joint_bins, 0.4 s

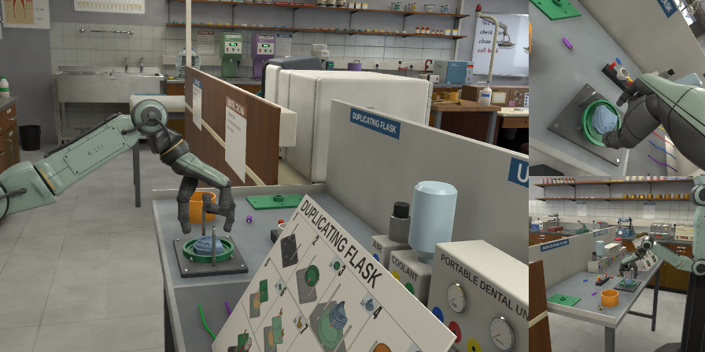R joints 43 -10 129 -16 -85 10, 337 -303 76, -13 -6 -99, 52 -86 -1, 46, tips 20 12 149, 20 100 150, 8 54 83, -14 50 74. Torso joints 730. Base. Camera -638 -717 465, 93 28 -25, 29 -96 3

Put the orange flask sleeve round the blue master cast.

128 128 129 128 127 128 102 128 128 128 128 128 128 128 127 132 128 128 130 128 128 128 128
